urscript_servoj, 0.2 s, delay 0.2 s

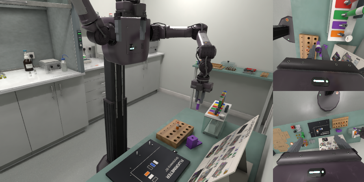R joints -5 147 32 109 -84 59 132, 392 -266 587, 0 0 -100, 0 100 0, 110. L joints 95 34 -111 91 -72 3 64, 507 170 218, 0 0 -100, 99 12 0, 20. Torso joints 928. Base. Camera 904 -712 639, -68 63 -38, 68 74 2
servoj([-0.0794, 2.5588, 0.5597, 1.8949, -1.4609, 1.0353, 2.3043]) # right
rq_move(0) # right
servoj([1.6519, 0.5974, -1.9369, 1.5863, -1.2492, 0.0603, 1.1109]) # left
rq_move(209) # left
set_torso([0.928])
set_base([0.000, 0.000, 0.0000])

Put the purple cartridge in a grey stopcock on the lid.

servoj([-0.0787, 2.5599, 0.5594, 1.8938, -1.4622, 1.0366, 2.3024]) # right
servoj([1.7670, 0.5959, -2.0460, 1.3519, -1.2440, 0.2352, 0.9228]) # left
rq_move(230) # left
set_base([0.000, 0.000, 0.0003])
